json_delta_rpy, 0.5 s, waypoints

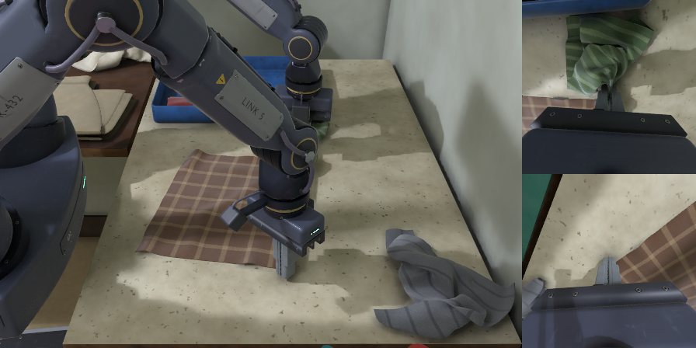R 500 -145 18, 3 -2 -100, -60 80 -4, 1. L 582 186 20, 1 2 -100, 96 -27 0, 4. Base. Camera 398 -712 611, 9 80 -59, 99 -11 0

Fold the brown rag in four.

{"right": {"position": {"x": 3.3, "y": 9.2, "z": 7.5}, "rotation": {"roll": 0.4, "pitch": -1.0, "yaw": 2.0}, "grip": 0.27}, "left": {"position": {"x": -3.0, "y": -10.0, "z": 7.8}, "rotation": {"roll": -1.2, "pitch": 0.7, "yaw": -1.9}, "grip": 0.37}}
